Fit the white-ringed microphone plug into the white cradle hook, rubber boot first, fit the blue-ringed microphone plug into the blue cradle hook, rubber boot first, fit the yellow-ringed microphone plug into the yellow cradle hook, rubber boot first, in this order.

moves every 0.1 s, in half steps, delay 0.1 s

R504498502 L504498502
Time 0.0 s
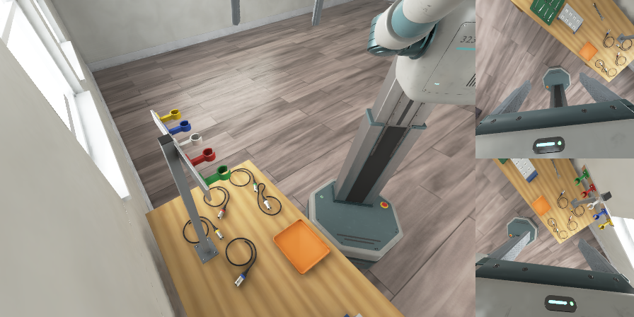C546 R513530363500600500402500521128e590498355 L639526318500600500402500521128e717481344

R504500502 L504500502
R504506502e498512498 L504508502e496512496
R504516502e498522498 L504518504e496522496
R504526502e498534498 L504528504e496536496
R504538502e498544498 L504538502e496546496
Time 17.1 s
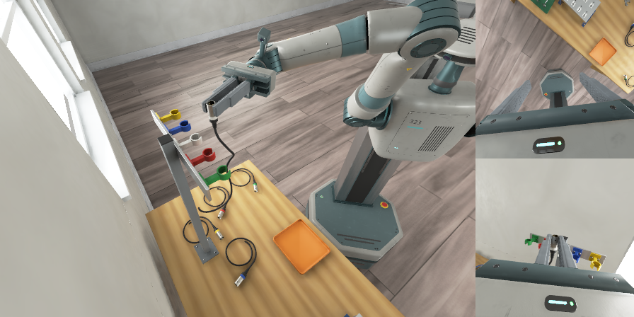C546 R480564350443501418418500557018e597541383 L639596318500600500402500521128e717551344

hold
hold
hold
hold
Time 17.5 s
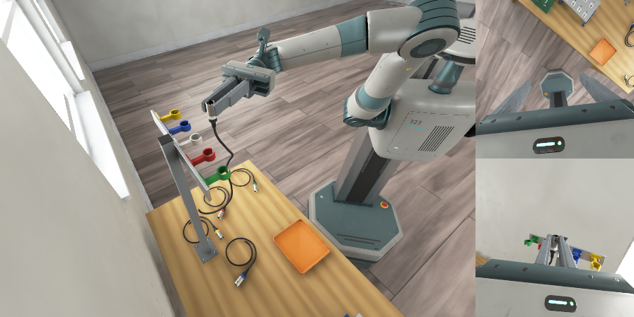C546 R480564350443501418418500557018e597541383 L639596318500600500402500521128e717551344

hold
hold
hold
hold
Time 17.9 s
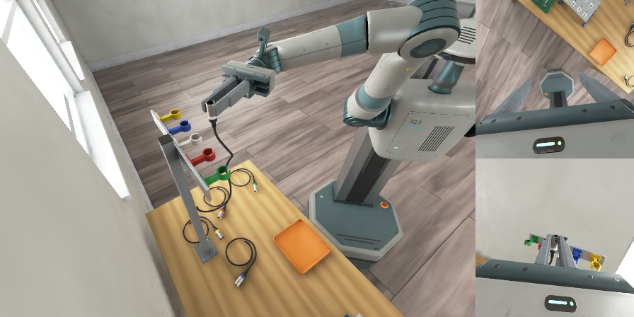C546 R480564350443501418418500557018e597541383 L639596318500600500402500521128e717551344

hold
hold
hold
hold
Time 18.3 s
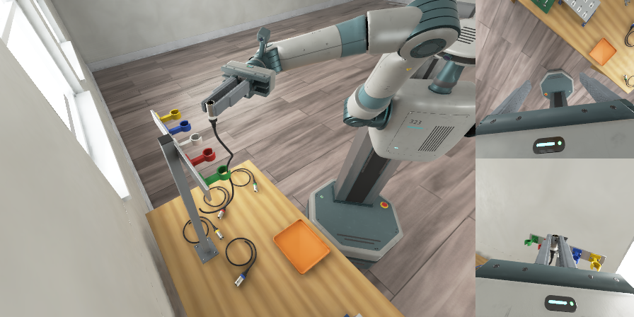C546 R480564349443501418418500557018e597541383 L639596318500600500402500521128e717551344

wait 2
R490496492498500500500
R474496482
R458496472
R452500468
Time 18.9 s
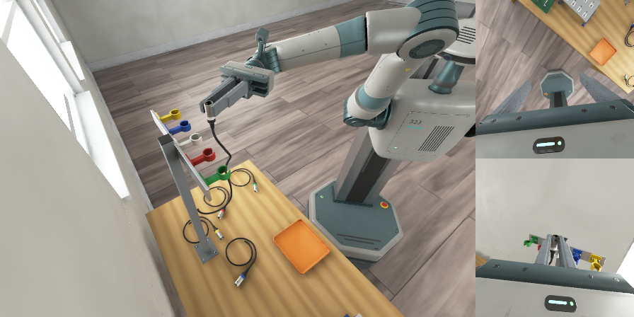C546 R478564348443501418418500557018e596542383 L639596318500600500402500521128e717551344

R460510474
R474520482
R488526492
R498524498
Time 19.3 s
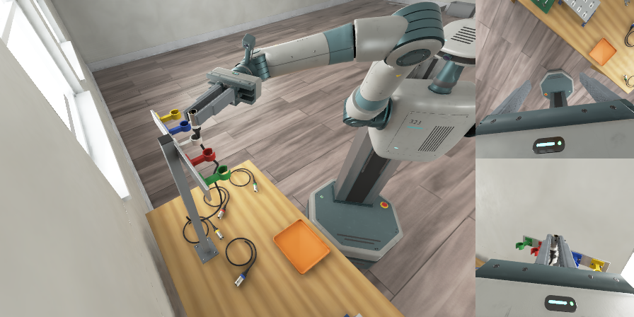C546 R471566343443501418418500557018e590544381 L639596318500600500402500521128e717551344

R502522502
R502518502
R502516502
R502514502
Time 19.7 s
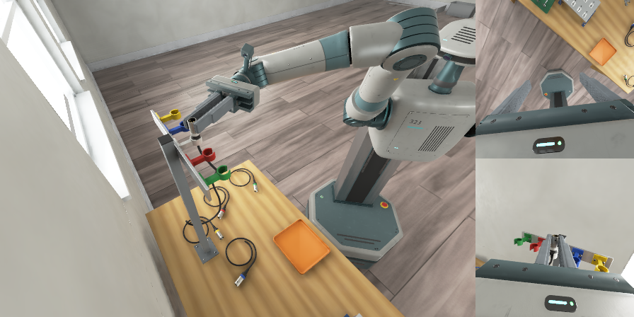C546 R470570343443501418418500557018e588546379 L639596318500600500402500521128e717551344

R504508502
hold
hold
R504498502500500500514
